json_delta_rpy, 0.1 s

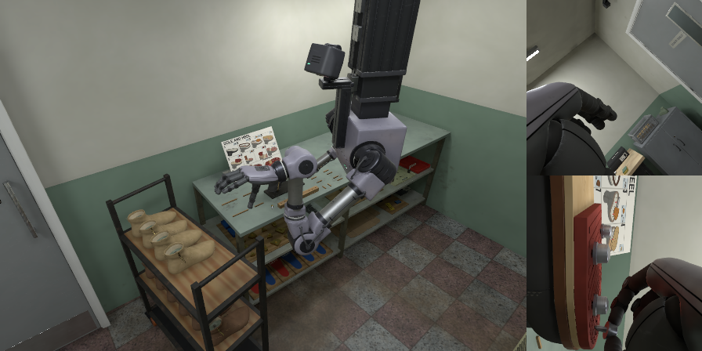R 128 -666 204, -56 -65 -51, 60 -75 28, 2, tips 15 32 108, 22 55 109, 5 44 65, -12 42 58, -28 39 52. L 513 339 673, 63 20 -75, -77 -1 -64, 96, tips 15 12 123, 26 -105 124, 5 -106 125, -16 -106 122, -40 -102 103. Base. Camera 470 1112 1232, -5 -84 -54, -100 8 -3

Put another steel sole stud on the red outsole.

{"right": {"position": {"x": 0.3, "y": -0.2, "z": -0.4}, "grip": 0.00}}
